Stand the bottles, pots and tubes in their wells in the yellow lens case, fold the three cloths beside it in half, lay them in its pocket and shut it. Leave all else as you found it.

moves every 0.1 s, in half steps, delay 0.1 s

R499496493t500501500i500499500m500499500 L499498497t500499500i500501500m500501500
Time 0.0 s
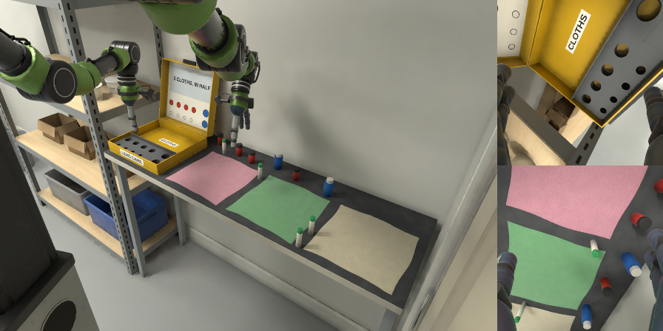C534 R496634501500600500523500597126t500425646i512574647m488574647e488548437 L405633540511588547480548415126t500575645i512426647m488426647e383571444

R501496494502498501500t500509500i500491500m500491500 L499498493t500491500i500509500m500509500
R502498496504498502500t500512500i500488500m500488500 L497500488t500488500i500512500m500512500
R507502499507494503500t500511499i500489499m500489499 L493502477t500489500i500511500m500511500
R511504505511490505500t500510499i500490499m500490499 L490506465500498500500t500489500i500511500m500511500
R516508507516482507500t500511500i500489500m500489500 L486510450t500489500i500511500m500511500
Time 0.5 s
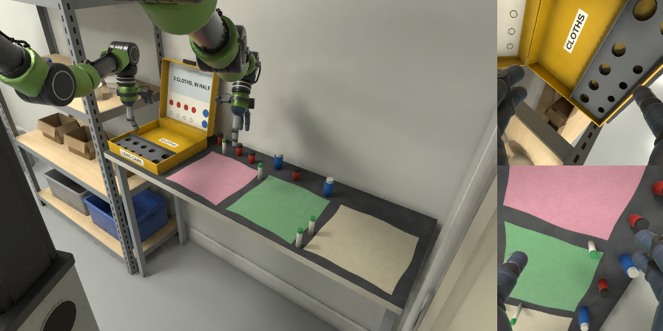C534 R497635502499600502521498598105t500438646i512560647m488560647e488548437 L404634538511588546480548414106t500562646i512439647m488439647e382572443

R521510512521478507500t500512500i500488500m500488500 L481514436500496500500t500489500i500511500m500511500
R526512514524472509500t500512500i500488500m500488500 L476518423t500489500i500511500m500511500
R530510516529468509500t500512500i500488500m500488500 L474520411500496500500t500489500i500511500m500511500
R533510515529464509500t500512500i500488500m500488500 L472522406500496500500t500489500i500511500m500511500
R534510511530462507500t500512500i500488500m500488500 L471524403500496500500t500489500i500512500m500512500
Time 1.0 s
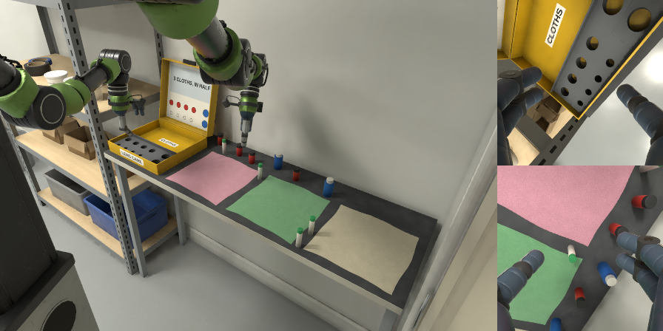C534 R502637506491598516504484599069t500456645i512542647m488542647e490554433 L400637524510588547482548414072t500545646i512456647m488456647e379581430

R533508509529460504500t500504500i500498500m500498500 L470524403500496500500t500497500i500503500m500503500
R535506505527460504500t500508499i500494499m500494499 L470524401500496500500t500487497i500510498m500510498
R534506498526460501500t500504500i500496500m500496500 L470522401500496500500t500498499i500502499m500502499
R534504493524458500500t500504500i500495500m500495500 L470522401500496500500t500488498i500510499m500510499
R534504487523458497500t500506499i500496500m500496500 L468524402500494500500t500502501i500500501m500500501
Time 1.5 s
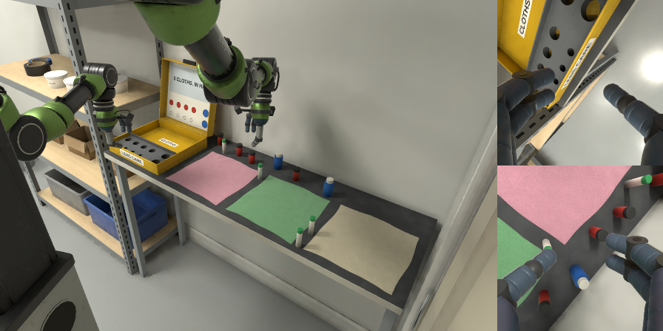C534 R508639508481593531478465591048t500468645i512532646m488532646e493563426 L394642504509588547484548414049t500533645i512467646m488467646e374590411

R534504483521458497500t500515496i500489498m500489498 L468524402
R535506476519458493500t500504500i500497500m500497500 L470524403500494500500
R535506472517458492500t500495502i500502501m500502501 L470524403
R535504467515456491500 L470524403500496500500
R534504463514456489500 L470524403500496500500
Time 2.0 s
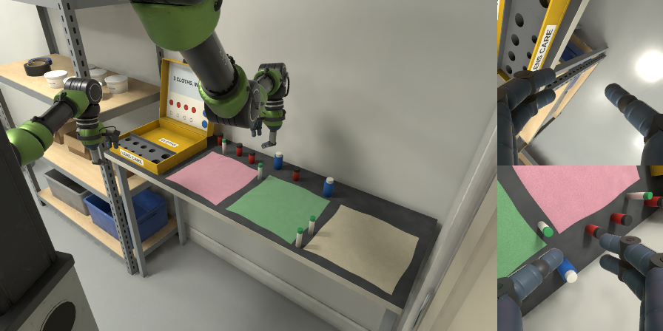C534 R515640505473589536452455575039t500472645i512528646m488528646e495571417 L388647485507588548487548413050t500534645i512468647m488468647e370595391

R535504457512456488500t500498500 L470524401500496500500
R533506451510456487500 L470524401500496500500
R536506446508456486500 L470524401500496500500
R533506442507456484500 L470522403500494500500
R533506438506456483500 L470522403
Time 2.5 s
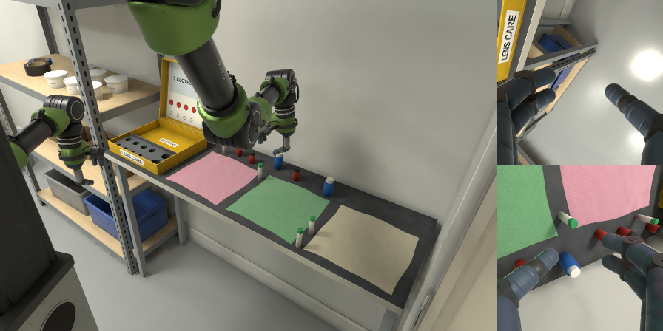C534 R523642496469589534428455552044t500469646i512530647m488530647e495578407 L383652465506588548490548413050t500534645i512468647m488468647e366594371

R533506433502458481500 L470524403500496500500
R534506430500458480500 L470524403500496500500
R534506425498458479500 L470524403500496500500
R535504424497458479500 L471522405499496502500
R534504421495458478500 L473522411499496502500
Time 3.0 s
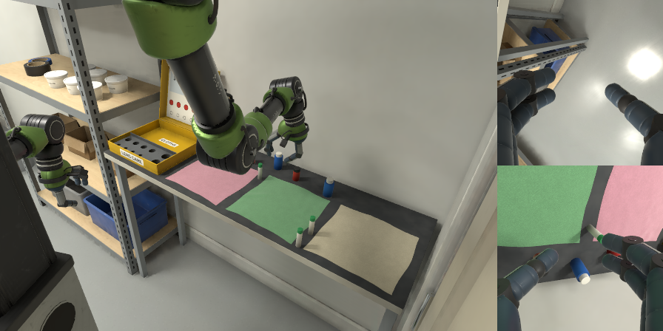C534 R530643482472592526410465527044t500469646i512530647m488530647e493585395 L377657446504588548493548413050t500534645i512468647m488468647e363590351

R534502416494458475500 L475518420500496500500
R535500415492460474500 L480516434500496500500
R534496412490460474500 L484512449
R534494410487462474500 L488508464
R532492411486462474500 L492506479
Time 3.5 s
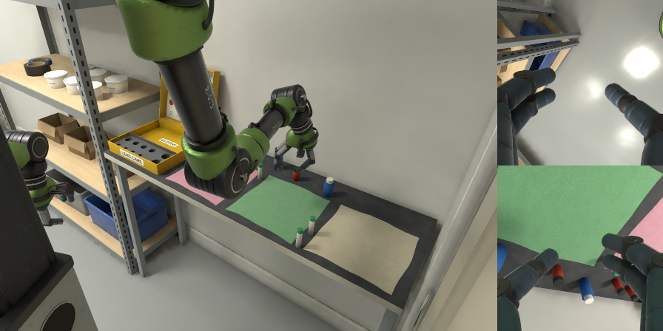C534 R537643465482597514402482501044t500469646i512530647m488530647e489590383 L372660432503588548495548412050t500534645i512468647m488468647e364584337

R532490416485466475500 L496502489
R529488423486470478500
R523488436489476482500
R517488448491482485500
R510492463492488488500
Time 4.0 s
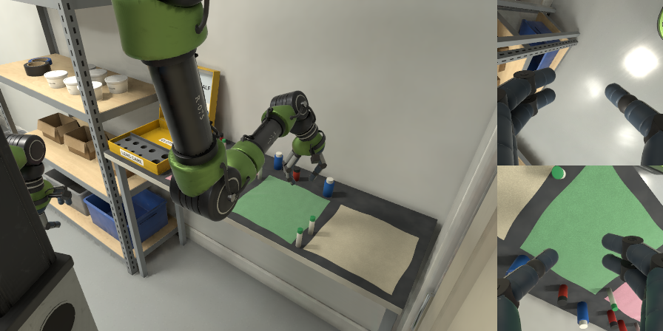C534 R544642449496600503402497480044t500469646i512530647m488530647e484594372 L372661430503588548495548412050t500534645i512468647m488468647e364583335

R505494478494492493500
hold
hold
hold
R499498497
hold
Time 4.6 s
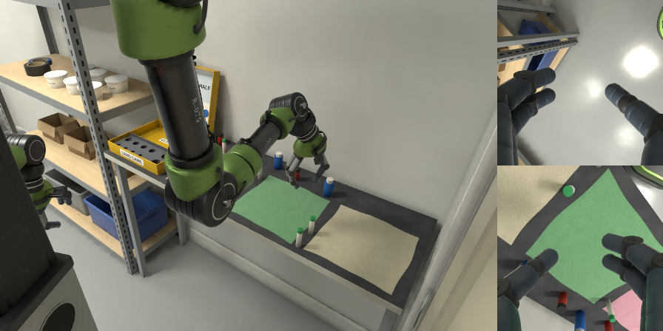C534 R545641446500600500403500476044t500469646i512530647m488530647e483594369 L372661430503588548495548412050t500534645i512468647m488468647e364583335

hold
L497500497
hold
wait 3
B502502500
B508507500
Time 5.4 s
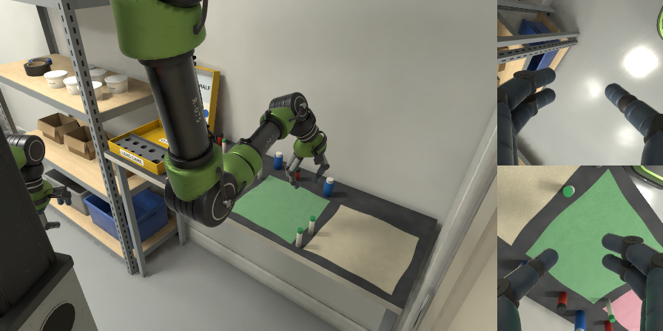C534 R545641446500600500403500476044t500469646i512530647m488530647e483594369 L372661430503588548495548412050t500534645i512468647m488468647e364583335

B516514500
B525522500
B532528499
B539534499
B544538499
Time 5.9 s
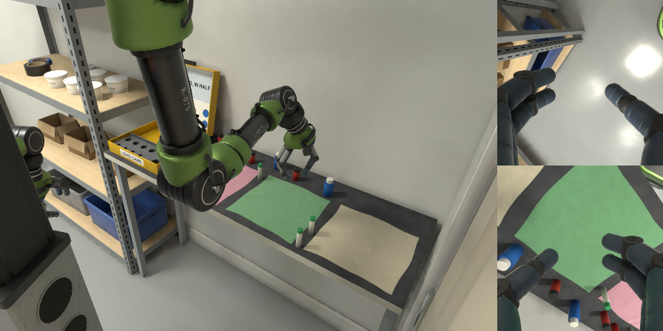C534 R538641459500600500403500476044t500469646i512530647m488530647e477594380 L364661443503588548495548412050t500534645i512468647m488468647e358583347

B548542499
B550544499
B551545500
B551545500
B550544499
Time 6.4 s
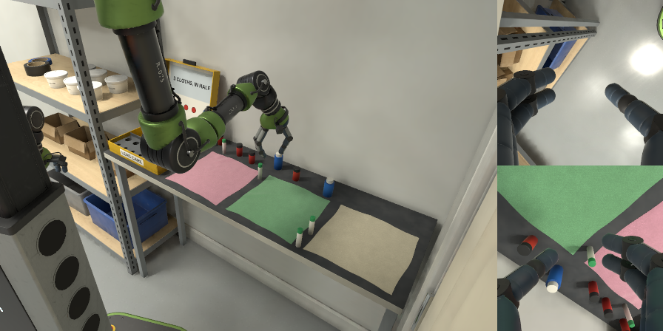C534 R522641490500600500403500476044t500469646i512530647m488530647e461594410 L348661474503588548494548412050t500534645i512468647m488468647e342583377

B547541499
B543537499
B538533500
B532528500
B524521500
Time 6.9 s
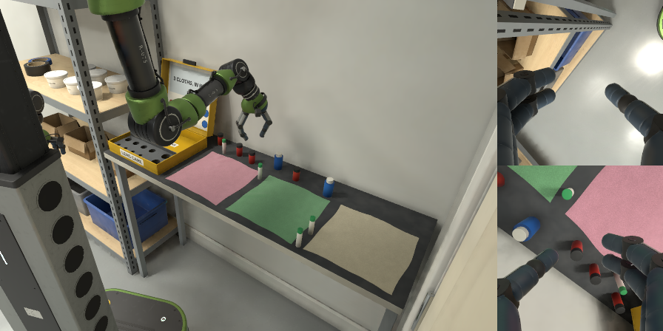C534 R507641517500600499403500476044t500469646i512530647m488530647e446594438 L334661502503588547494548412050t500534645i512468647m488468647e327582405

B516514499
L502496495 B508507500
hold
hold
hold
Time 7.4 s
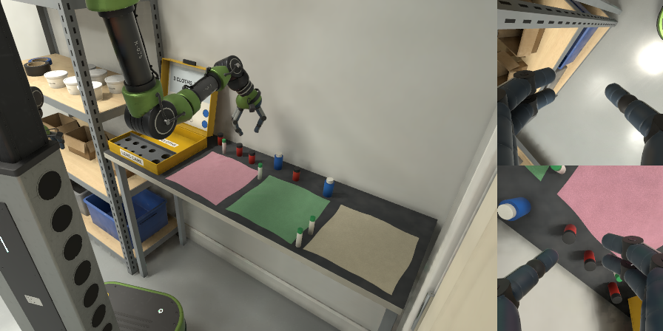C534 R504641523500600500403500476044t500469646i512530647m488530647e441594446 L331661508503588548494548412050t500534645i512468647m488468647e323582414

hold
hold
hold
hold
hold
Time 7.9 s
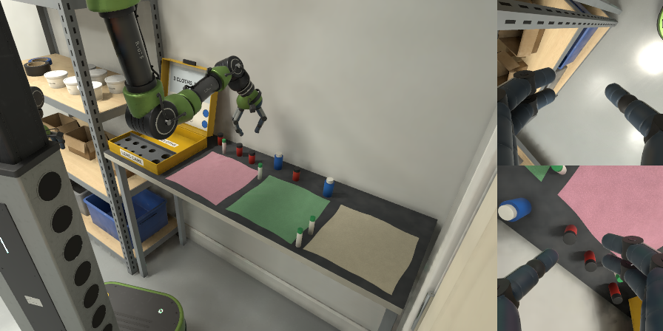C534 R504641524500600499403500476044t500469646i512530647m488530647e442594447 L331661509503588548494548412050t500534645i512468647m488468647e323583414

hold
R501502498
R501508503
R503516508
R506524511
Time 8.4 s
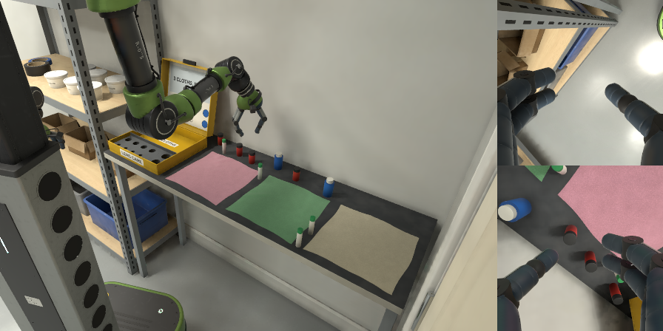C534 R505642524500600500403500476044t500469646i512530647m488530647e442594447 L331661508503588548494548412050t500534645i512468647m488468647e323583414

R509536515
R510546518
R511554520
R512558523
R512556521
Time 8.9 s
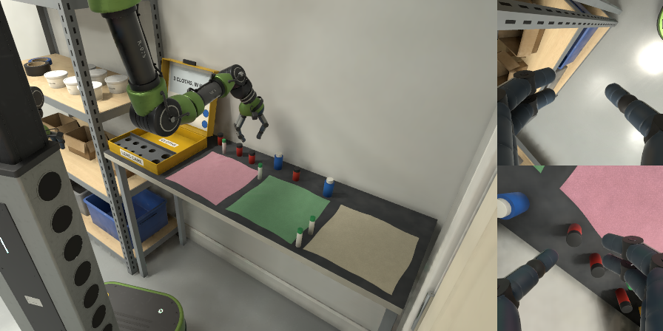C534 R507650527500600499403500476044t500469646i512530647m488530647e444593450 L331661508503588548494548412050t500534645i512468647m488468647e323583414

R510554518
R509548513
R505544509
R502538505503498499500
R499534502
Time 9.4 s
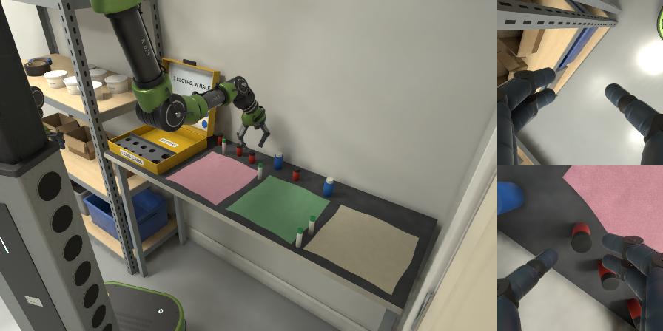C534 R509662531500600499403500476044t500469646i512530647m488530647e447592455 L331661509503588548494548412050t500534645i512468647m488468647e323583414

R498530499
R499526497
R499522497
R501518498
R499512497
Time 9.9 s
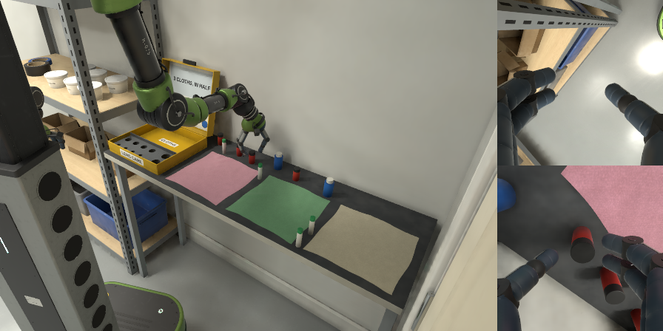C534 R509667531500600500403500475044t500469646i512530647m488530647e447592455 L331661508503588548494548412050t500534645i512468647m488468647e323583414

R499508497
hold
hold
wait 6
Rt500505500i500495500m500495500
hold
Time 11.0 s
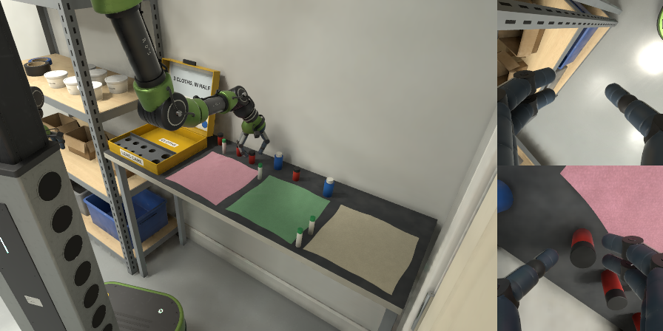C534 R509668531500600500403500475044t500469646i512530647m488530647e447592455 L331661509503588548494548412050t500534645i512468647m488468647e323583414

Rt500505500i500495500m500495500
Rt500505500i500495500m500495500
Rt500505500i500495500m500495500
Rt500505500i500495500m500495500
Rt500505500i500495500m500495500
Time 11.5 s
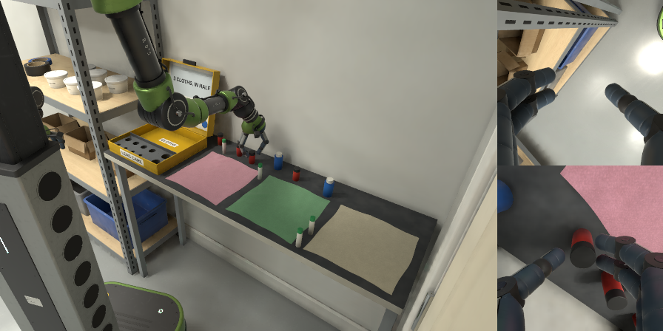C534 R509668531500600500403500475028t500477646i512522647m488522647e447592455 L331661509503588548494548412050t500534645i512468647m488468647e323583414

Rt500505500i500495500m500495500
Rt500505500i500495500m500495500
Rt500501500i500497500m500494500
Rt500502499i500498499m500498499
Rt500506498i500496498m500496498
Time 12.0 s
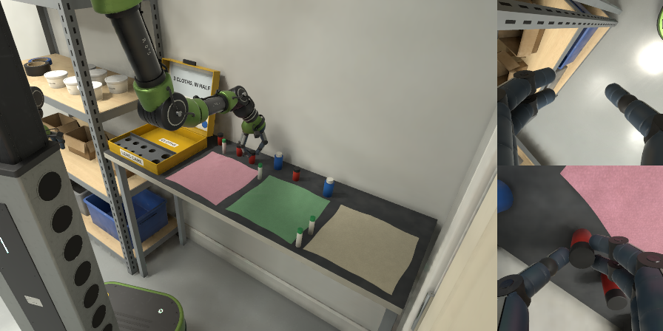C534 R509668531500600500403500475018t500482646i512517647m488517647e447592455 L331661508503588548494548412050t500534645i512468647m488468647e323583414

R499498497t500510496i500494497m500495497
Ri500493498m500494498
hold
Rm500493498
R498498499
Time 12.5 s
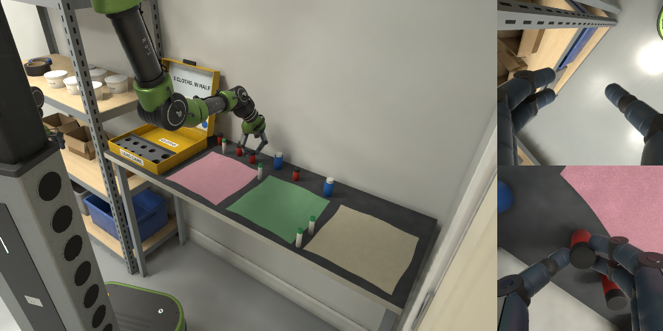C534 R509668531500600500403500475016t500484645i512517647m488517647e447592455 L331661509503588548494548412050t500534645i512468647m488468647e323583414

Ri500492497
hold
hold
R499494497
R499490497
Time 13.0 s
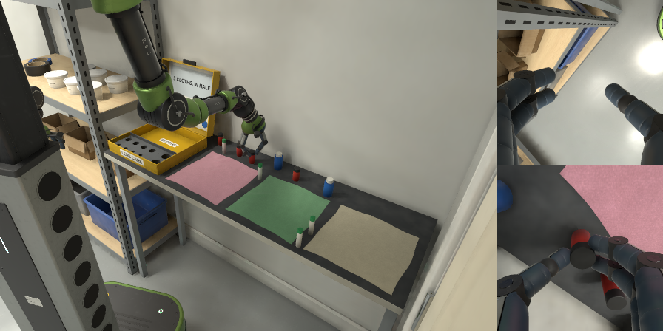C534 R509668531500600500403500475016t500483645i512517647m488516647e447592455 L331661509503588548494548412050t500534645i512468647m488468647e323583414

R499482497
R498472499
R498462499
R498452499
R499444497
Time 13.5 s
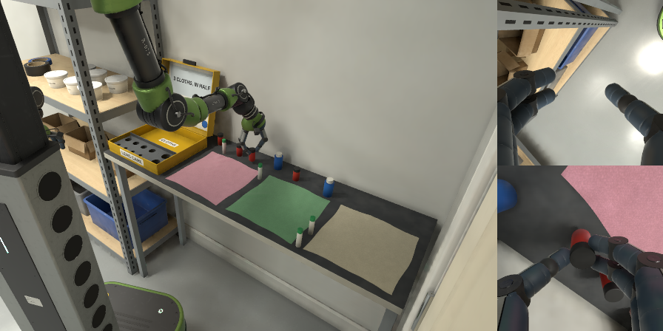C534 R509665531500600500403500476016t500483645i512517647m488516647e446592454 L331661509503588548494548412050t500534645i512468647m488468647e323583414

R498438499
R491438500
R483442503500498500500
R466450507497494501500
R449458510499492502500
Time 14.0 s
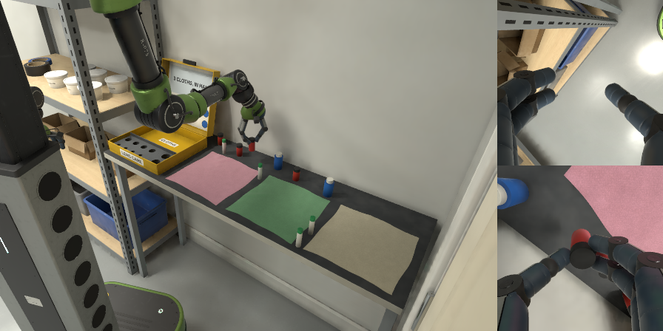C534 R508653531500600500403500475016t500483645i512517647m488516647e445593453 L331661509503588548494548412050t500534645i512468647m488468647e323583414

R427470515499488502500
R408478519500486500500
R391488523500482500500
R378494526499480502500
R373496528499480502500
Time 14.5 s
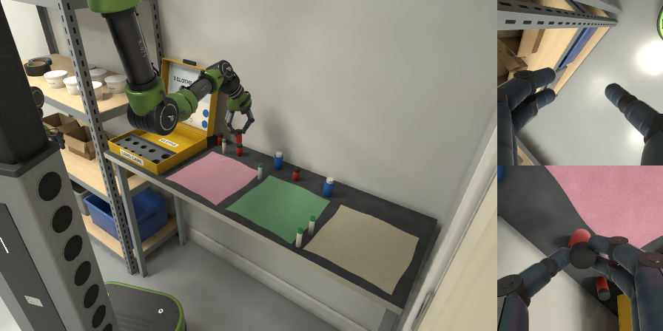C534 R493647535500600500405500467016t500483645i512517647m488516647e441594450 L331661509503588548494548412050t500534645i512468647m488468647e323583414

R370498529499480502500
R370498529499480502500
R370498529499478502500
R370498529499478502500
R369500528499478502500
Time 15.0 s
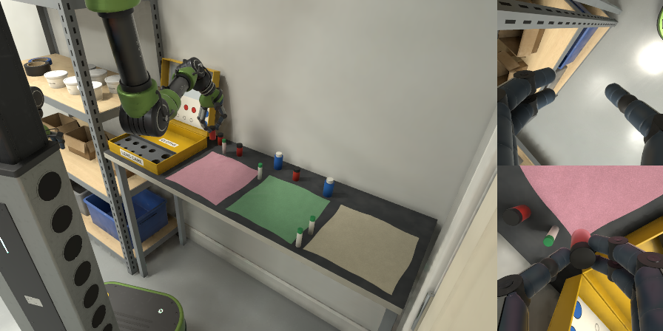C534 R467647541500600499411499454016t500483645i512517647m488516647e436594448 L331661509503588548494548412050t500534645i512468647m488468647e323583414

R368500530501480503500
R370498531501480503500
R370498529499480502500
R370498529499478502500
R369498528499478502500
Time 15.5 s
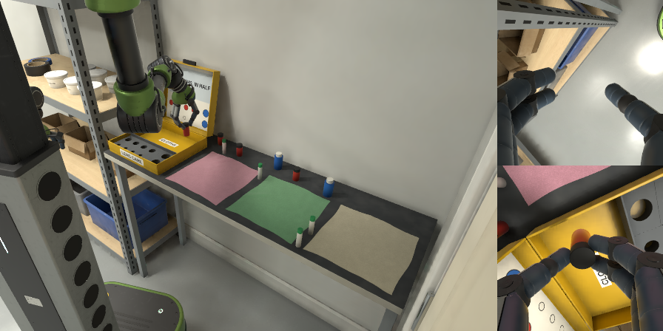C534 R441647547500600499419499442016t500483645i512517647m488516647e433594451 L331661509503588548494548412050t500534645i512468647m488468647e323583414

R369498528499478502500
R369498528499478502500
R370498529499478502500
R370498529499480502500
R370498529499480502500
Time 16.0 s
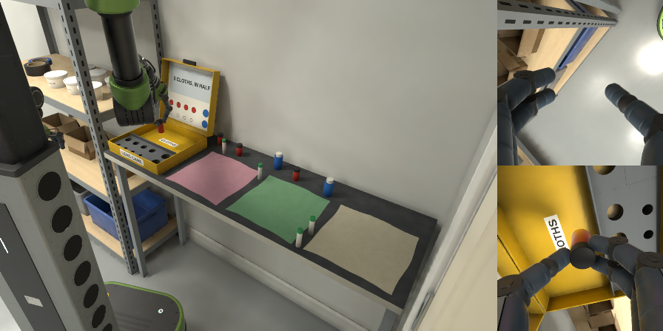C534 R414647553500600498429498430016t500483645i512517647m488516647e427592459 L331661509503588548494548412050t500534645i512468647m488468647e323583414

R373500528499480502500
R380502527501480503500
R393506522499482502500
R410510518499486502500
R431516512499488502500
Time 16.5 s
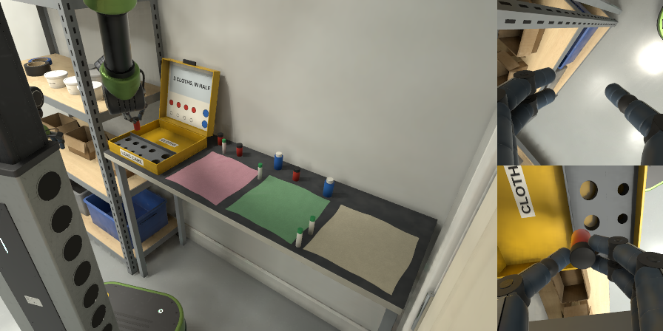C534 R389648559500600497439497421016t500483645i512517647m488516647e417587469 L331661509503588548494548412050t500534645i512468647m488468647e323583414

R450522508
R472528505502494501500
R486534502t500507498m500492497
R494534499
R499534497
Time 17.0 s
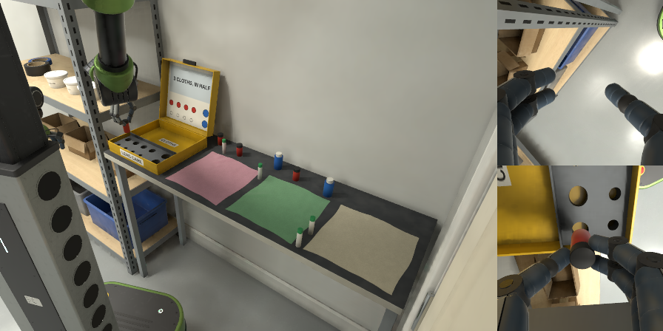C534 R379652561500600496444497417016t500483645i512517647m488516647e412584474 L331661509503588548494548412050t500534645i512468647m488468647e323583414

R502530496
R502524496
R501516498
R501510498
hold
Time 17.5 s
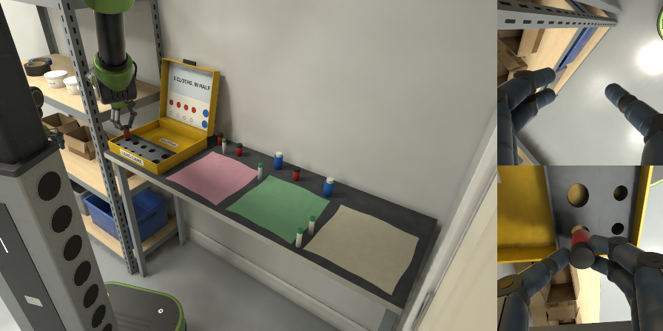C534 R378659561500600497444497417016t500483645i512516646m488516646e411583475 L331661509503588548494548412050t500534645i512468647m488468647e323583414

hold
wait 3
R503500497
hold
hold
hold
